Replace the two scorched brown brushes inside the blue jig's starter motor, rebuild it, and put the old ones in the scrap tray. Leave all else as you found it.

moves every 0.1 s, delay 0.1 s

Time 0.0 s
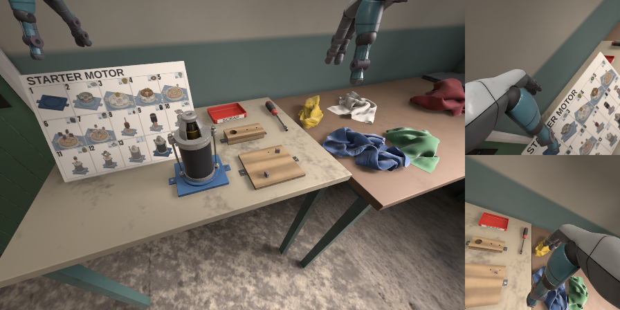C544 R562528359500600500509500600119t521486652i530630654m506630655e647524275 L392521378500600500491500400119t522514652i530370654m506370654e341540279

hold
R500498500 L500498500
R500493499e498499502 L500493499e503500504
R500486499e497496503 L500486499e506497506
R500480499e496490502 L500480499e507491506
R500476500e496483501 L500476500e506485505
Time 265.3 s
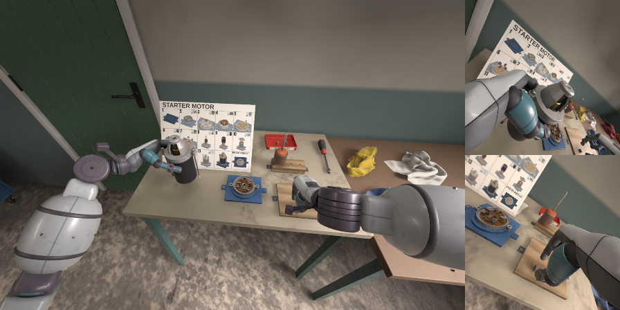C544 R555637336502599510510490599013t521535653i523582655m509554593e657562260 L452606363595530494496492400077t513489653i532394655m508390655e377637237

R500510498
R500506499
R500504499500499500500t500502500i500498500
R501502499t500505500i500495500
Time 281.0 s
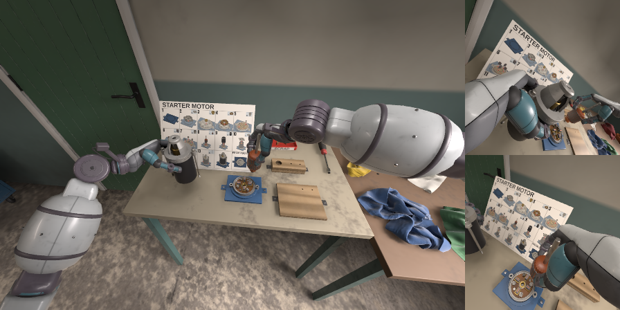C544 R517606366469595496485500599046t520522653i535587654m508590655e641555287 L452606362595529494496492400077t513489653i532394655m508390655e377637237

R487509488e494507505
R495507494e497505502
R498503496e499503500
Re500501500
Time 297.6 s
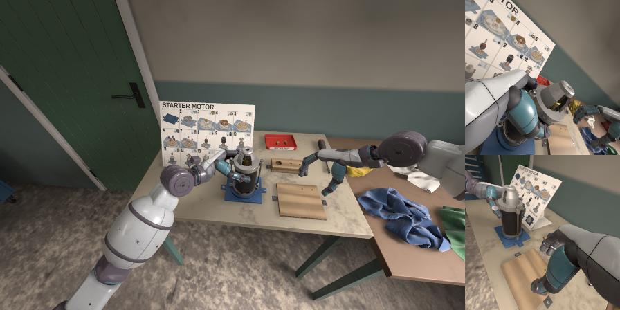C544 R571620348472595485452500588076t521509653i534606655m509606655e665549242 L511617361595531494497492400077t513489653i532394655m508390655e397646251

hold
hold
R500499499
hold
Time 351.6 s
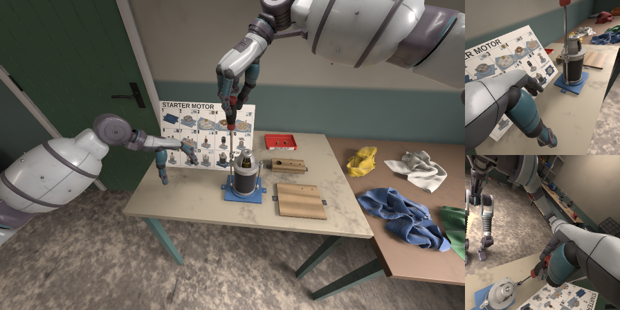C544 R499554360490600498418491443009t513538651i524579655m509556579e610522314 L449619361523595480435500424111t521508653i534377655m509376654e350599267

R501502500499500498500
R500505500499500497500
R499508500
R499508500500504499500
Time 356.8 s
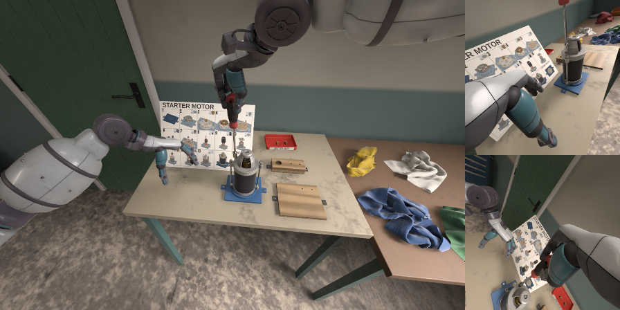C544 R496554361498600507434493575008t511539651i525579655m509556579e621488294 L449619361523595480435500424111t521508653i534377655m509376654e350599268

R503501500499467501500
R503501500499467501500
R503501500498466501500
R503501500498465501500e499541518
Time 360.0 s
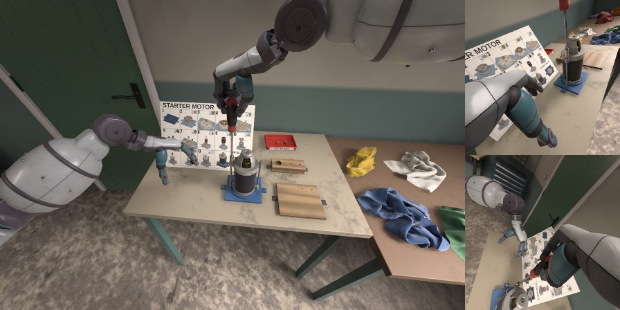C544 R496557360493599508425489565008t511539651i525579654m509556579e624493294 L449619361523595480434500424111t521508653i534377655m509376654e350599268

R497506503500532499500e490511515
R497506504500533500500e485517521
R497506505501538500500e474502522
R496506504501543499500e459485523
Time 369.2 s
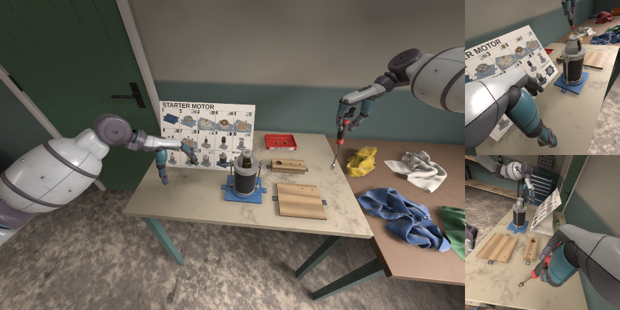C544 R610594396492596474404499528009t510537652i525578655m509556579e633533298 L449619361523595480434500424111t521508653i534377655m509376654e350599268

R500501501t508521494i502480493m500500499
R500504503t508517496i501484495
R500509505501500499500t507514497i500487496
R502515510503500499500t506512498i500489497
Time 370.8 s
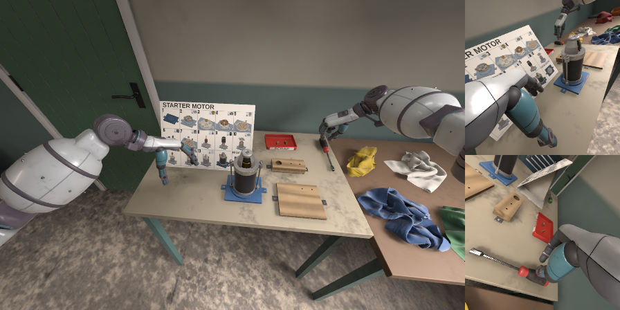C544 R617632426506598521404500527000t521544654i524573655m509554593e623553305 L449619361523595480435500424111t521508653i534377655m509376654e350599267

R501505501503500499500t500506500i501495500
Rt500506500i501495500
Ri501495500
Rt500502499i500498499
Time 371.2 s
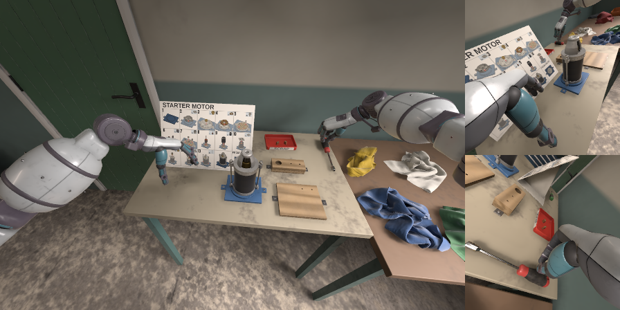C544 R617634427507597523404500527000t521550654i525568655m509554593e624554305 L449619361523595480435500424111t521508653i534377655m509376654e350599268

Rt501507498i501493498m500500498
Rt501506498i501494498m500499496
Rt500505499i500495499
Ri500496499m500500496
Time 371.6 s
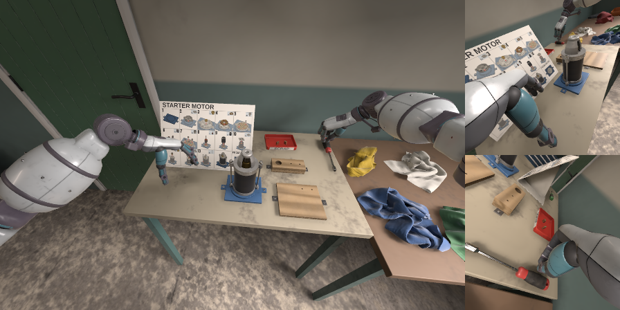C544 R617634427507597524404500527000t521551653i525567655m509553590e624554305 L449619361523595480435500424111t521508653i534377655m509376654e350599267

Rm500500497
R502500501502499499500t500502499i500498499
R507499504507497498500t500490500i499509501m500500502
R511499506511496498500t500476500i497522500m500501505
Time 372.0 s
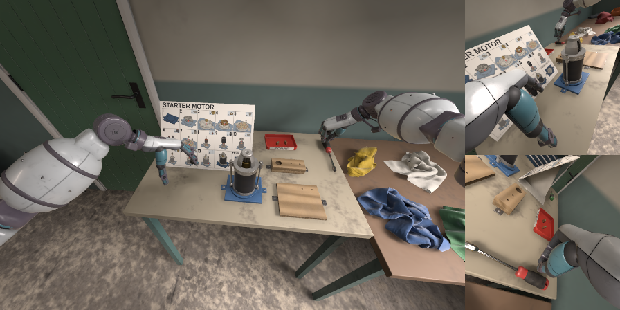C544 R618634427507596526404500527000t521550653i525567655m509553587e624554304 L449619361523595480435500424111t521508653i534377655m509376654e350599267

R512499506512495498500t500472500i497526500m500501506
R513499507513495497500i498519499m500500503
R512499508513495497500m500500501
R510499506511496498500
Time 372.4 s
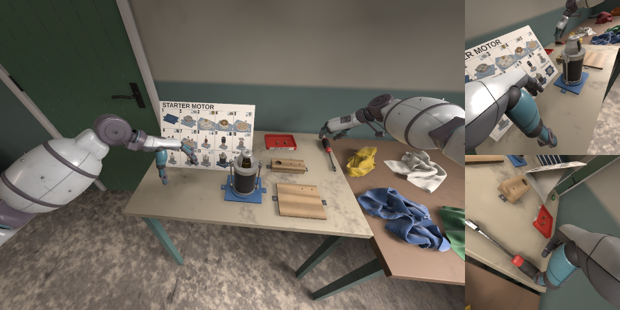C544 R623633432509589544402500519031t521522653i522594655m509554593e629557300 L449619361523595480435500424111t521508653i534377655m509376654e350599267

hold
hold
Rt501501500
hold
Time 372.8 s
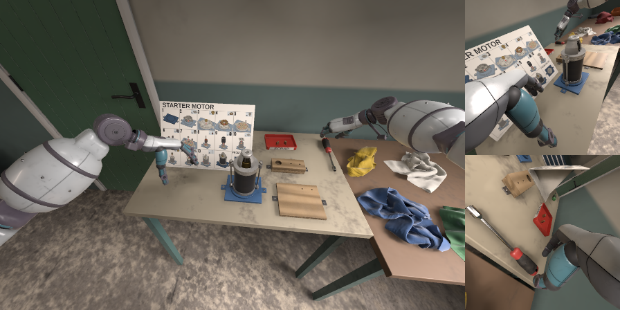C544 R625632432508587549402500517033t521521653i522594655m509554593e630558298 L449619361523595480435500424111t521508653i534377655m509376654e350599267

hold
hold
R500504500i500499500
R500508500t500502500i500498500
R500514500
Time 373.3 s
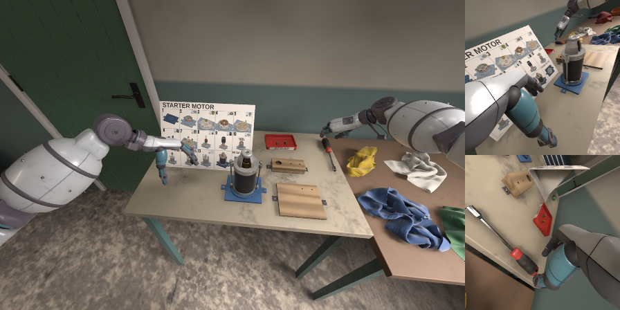C544 R625633432508587549402500518032t522522653i522594655m509554593e630558298 L449619361523595480435500424111t521508653i534377655m509376654e350599268

R500518500t500506499i500494499m500500498
R500521500t500502500i500498500m500500501e493508504
R500519500t500503500i501496500m500501500
R501516500t500499500i500501500m500500501
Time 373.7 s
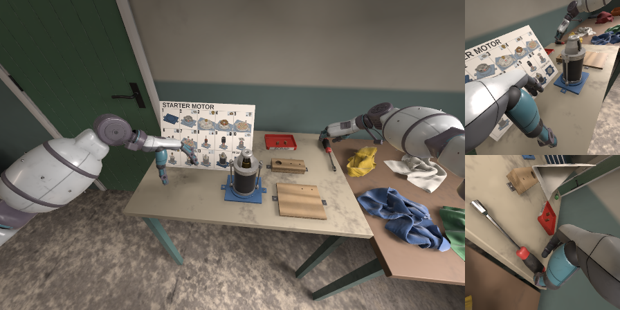C544 R625639432508587549402500517025t522526653i522590654m509554592e628562300 L449619361523595480435500424111t521508653i534377655m509376654e350599267

R500513499
R500508500m500500501
R500504500
R500502500
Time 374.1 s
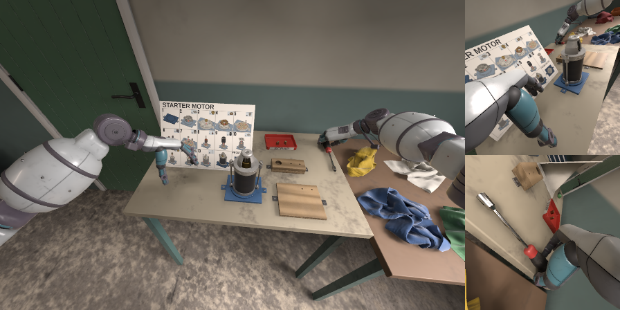C544 R625645432508587549402500518026t522525653i522591654m509554593e626565301 L449619361523595480435500424111t521508653i534377655m509376654e350599267

hold
hold
R500499500t500501500
R500497500t500504500i501497500
R500496500
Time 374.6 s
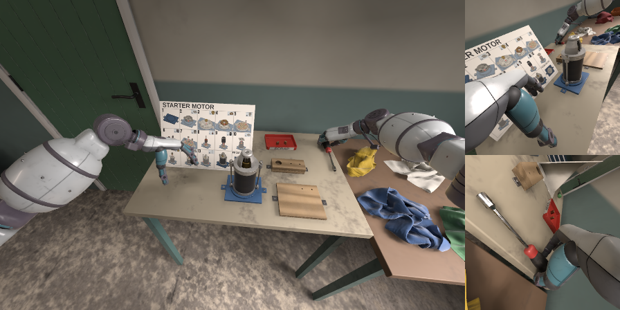C544 R625645432508587549402500518025t522526653i522590654m509554593e626565300 L449619361523595480435500424111t521508653i534377655m509376654e350599267

Rt499504500i500496500
R500499500t500503500i500497500
Rt500503500i500497500
Rt500503500i500497500
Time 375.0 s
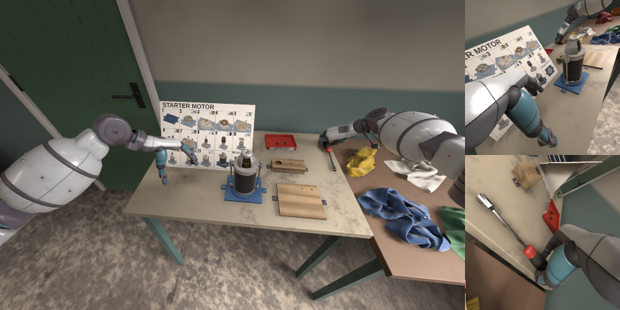C544 R625644432508587549402500518018t522531653i523586654m509554593e626564300 L449619361523595480435500424111t521508653i534377655m509376654e350599267

Rt500503500i500497500
Rt500503500i500497500
Rt500498500i500497500
Rt500501500i500499500m500500499
Rt500505499i500496499m500500497
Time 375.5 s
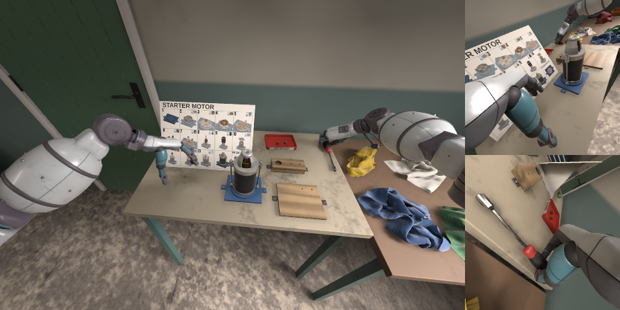C544 R625644432508587549402500518016t522532653i523584655m509554593e626564300 L449619361523595480435500424111t521508653i534377655m509376654e350599267

Rt501509498i501494498m500499496
Rm500500496
Ri501493499m500500496
Rm500500496
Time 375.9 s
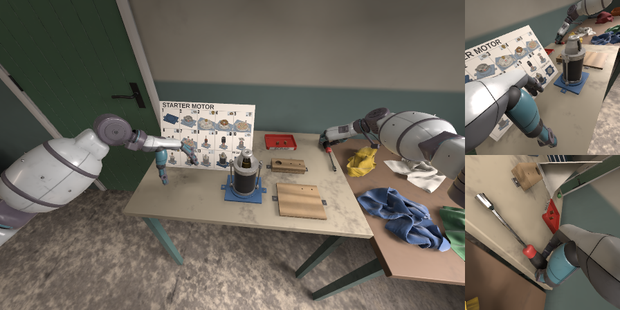C544 R625644432508587549402500518014t522534653i523583654m509554589e626564300 L449619361523595480435500424111t521508653i534377655m509376654e350599267

Rt500506499m500500496
Rm500500496
hold
Rt501507499m500500496
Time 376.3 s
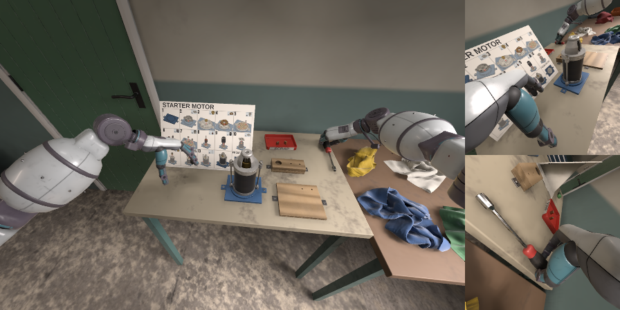C544 R625644432508587549402500518014t521534653i523583655m509554584e626564300 L449619361523595480435500424111t521508653i534377655m509376654e350599267

hold
R500499500
R499496499m500501498
R498491499499500500500
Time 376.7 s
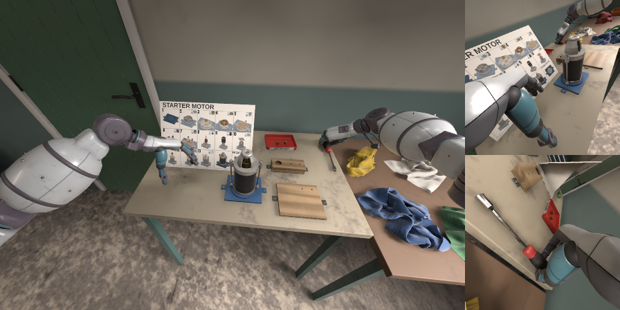C544 R625644432508587549402500518014t521534653i523583655m509554580e626564300 L449619361523595480435500424111t521508653i534377655m509376654e350599267

R496486498497500500500
R493479496494500501500
R492472494490500502500
R491465491486500503500e492474512
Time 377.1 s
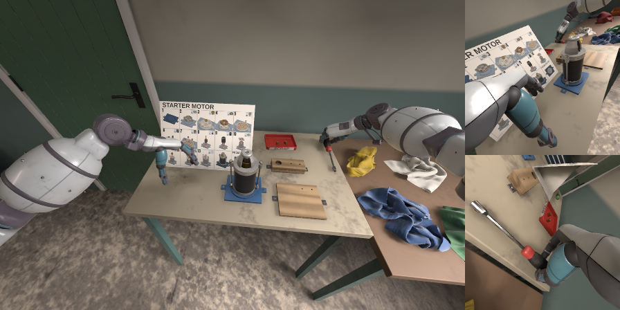C544 R623639431508589546402500518015t521534653i523583655m509555579e628561300 L449619361523595480434500424111t521508653i534377655m509376654e350599267

R488462487483500503500e489472516
R487460484482500503500e490472513
R486461480481500503500
R487462477481500503500
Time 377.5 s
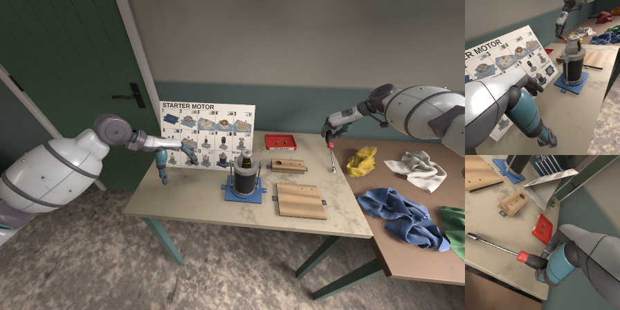C544 R618623424504597523401500517014t522534653i523583655m509555579e625548305 L449619361523595480434500424111t521508653i534377655m509376654e350599267

R488463474482500503500
R489467472482500503500t501507498i501492498m500501500
R490469470483500503500
R491472470483500503500e503485496
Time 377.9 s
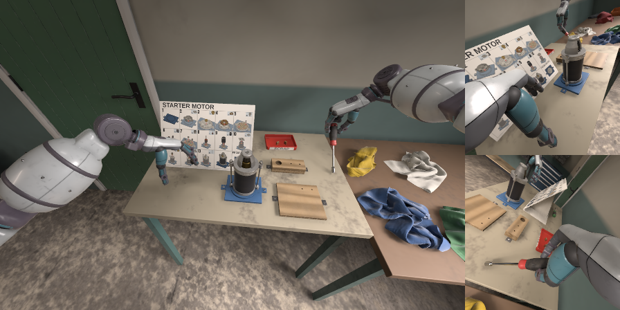C544 R614610414501600502401500517014t522534653i523583655m509555579e625542305 L449619361523595480434500424111t521508653i534377655m509376654e350599267

R493474470484500503500e504484496
R495478473486500503500
R496482477488500502500
R497488483491500502500
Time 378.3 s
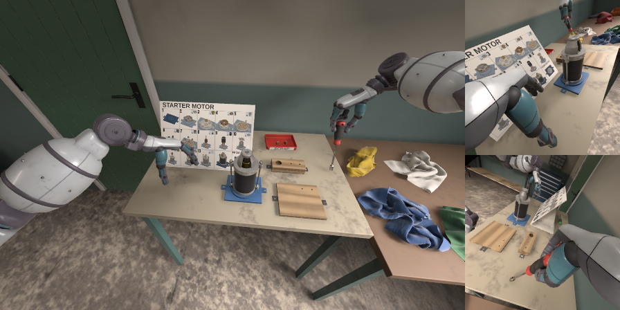C544 R610599402497598482401500517014t522534653i523582654m509556579e628536302 L449619361523595480434500424111t521508653i534377655m509376654e350599267

R498492490494500501500
R499496495
hold
R500500499499500501500
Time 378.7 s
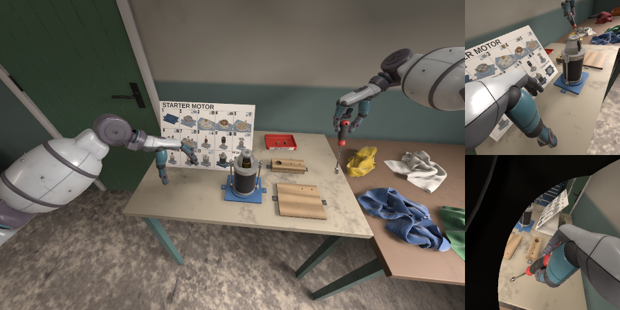C544 R609596396496596473401501517014t522534653i523582654m509556579e629534301 L449619361523595480435500424111t521508653i534377655m509376654e350599267

hold
hold
R497495499501500500500t501512498i501489498m500499501
R493489495503500499500t503525493i504476493m500499502
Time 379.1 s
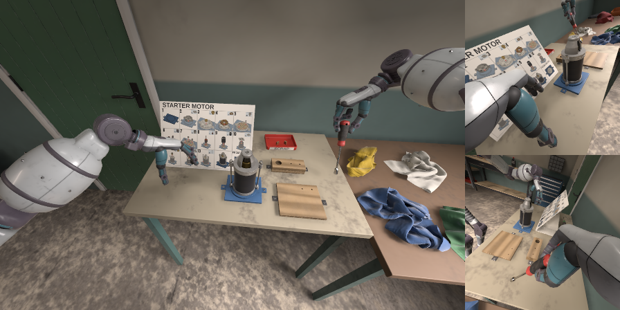C544 R609596396495596473401500517014t522534653i523582654m509556579e629535302 L449619361523595480435500424111t521508653i534377655m509376654e350599267

R487480489505499499500t505539485i507462484
R481473484507498500500t505542482i508459481e525481472
R475465480510498500500t505543482i508458481m500500499e528476468
R471460477511498499500
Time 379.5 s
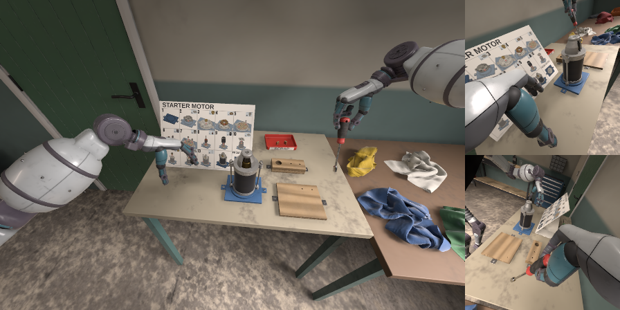C544 R605589392497598479401500515012t522536653i523581654m509555581e636530294 L449619361523595480434500424111t521508653i534377655m509376654e350599267

R469457475512497499500m500501498
R468457474512497499500
R466457474512497500500e519483469
R464459476511497500500e514484473
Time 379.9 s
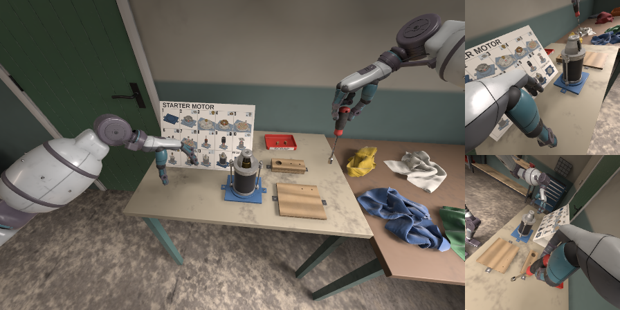C544 R593573383500600495401500512012t521536653i523581654m509556579e647522280 L449619361523595480434500424111t521508653i534377655m509376654e350599267

R461462479509497500500e507485484
R458467483507496500500e501486493
R453473488504496500500e494485504
R449480491501496500500e489487512
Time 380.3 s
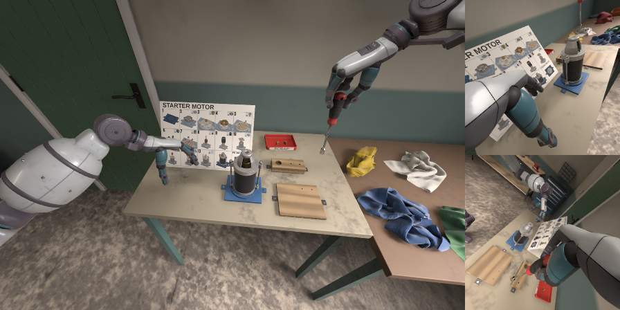C544 R577557375501600509400500507012t521536653i523581654m509556579e650515273 L449619361523595480434500424111t521508653i534377655m509376654e350599268

R446486493500497500500e486489517
R446491494500497501500e484489519
R450493494500497501500e484489518
R459495495500497501500e486493516
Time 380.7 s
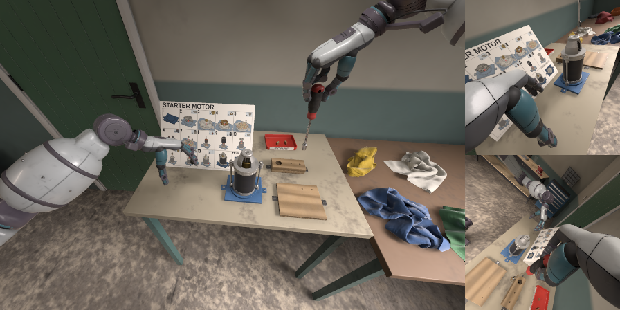C544 R556551372501599511400501503012t521536653i523581654m509556579e645510279 L449619361523595480434500424111t521508653i534377655m509376654e350599267

R471497496e491496510
R482498498500499501500
R492498499
hold
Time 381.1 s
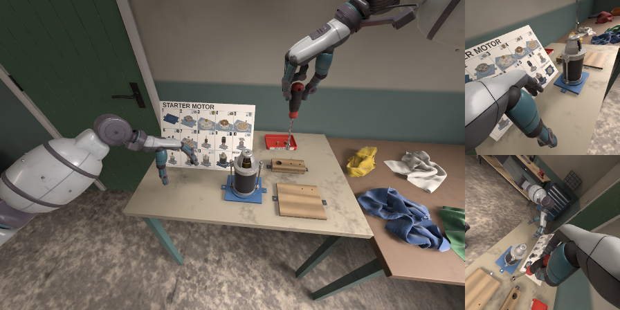C544 R542549370500599511400500500012t521536653i523581654m509556579e640507284 L449619361523595480434500424111t521508653i534377655m509376654e350599267

hold
hold
hold
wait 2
R496500496501496501500
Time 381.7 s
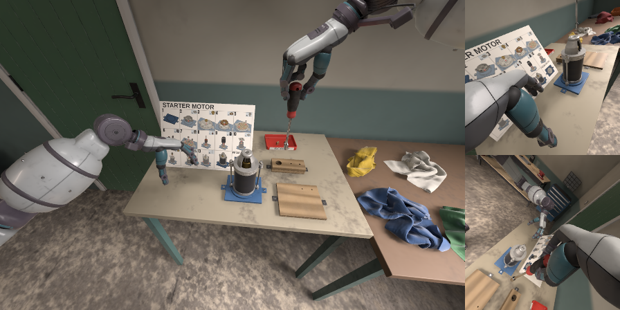C544 R542549370500599511400500500012t521536653i523581654m509556579e640507284 L449619361523595480435500424111t521508653i534377655m509376654e350599267

R491501491502491502500
R481503485502483504500
R473504481502477505500e492511514
R468506480502475505500e488508517
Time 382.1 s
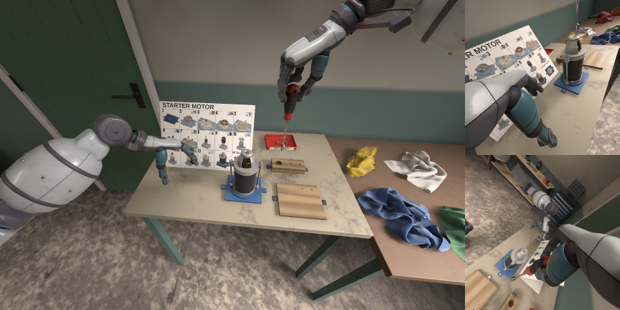C544 R538550367495599513401497487012t521536653i523581654m509556579e640510285 L449619361523595480435500424111t521508653i534377655m509376654e350599268

R469507482501476504500
R476508487500481502500
R485506493500488501500
R493504498500494500500t507543482
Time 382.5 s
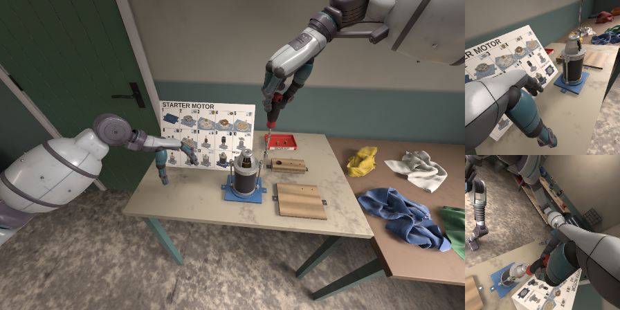C544 R525552359486598512411493454012t521536653i523581654m509556579e634514293 L449619361523595480435500424111t521508653i534377655m509376654e350598267

hold
hold
hold
hold
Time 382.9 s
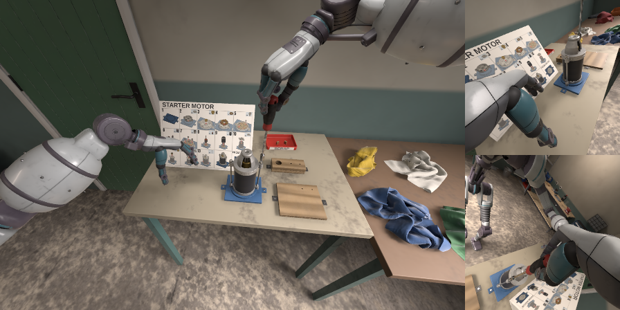C544 R524553359486598511413493451012t522536653i523581654m509556579e633514294 L449619361523595480434500424111t521508653i534377655m509376654e350599267

R500504499
R500509498501500499500
R501511498
R501508499
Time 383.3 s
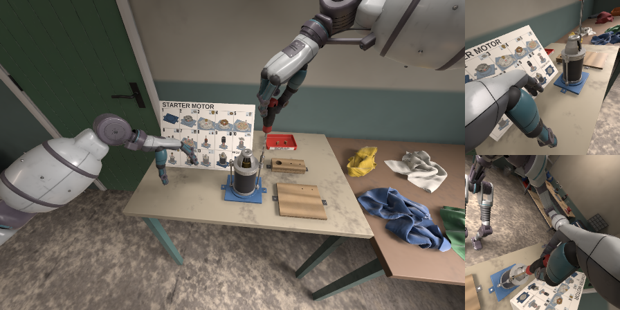C544 R524556358486598512413494451012t523536653i523581654m509556579e633515294 L449619361523595480435500424111t521508653i534377655m509376654e350599267

R500506500
R500507500
hold
R500507501
